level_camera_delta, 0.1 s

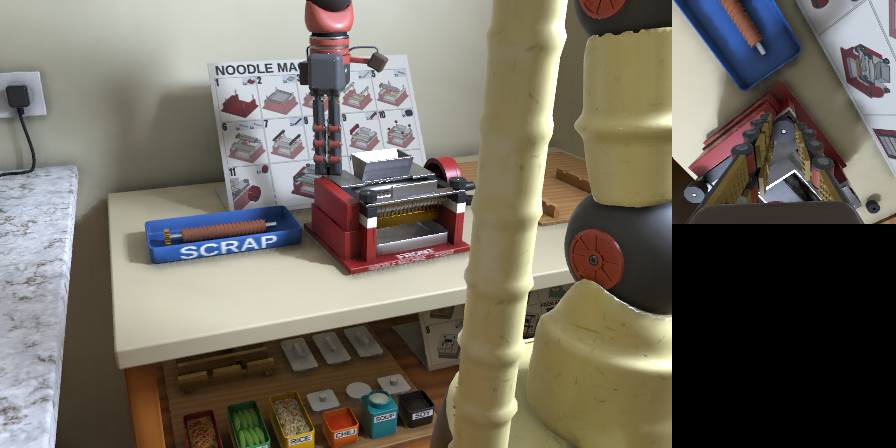R -8 301 1010, 1 100 -1, 20 1 98, 26. Camera 432, 0 38 92, 100 0 0

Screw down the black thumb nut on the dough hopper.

R501499501500565500495
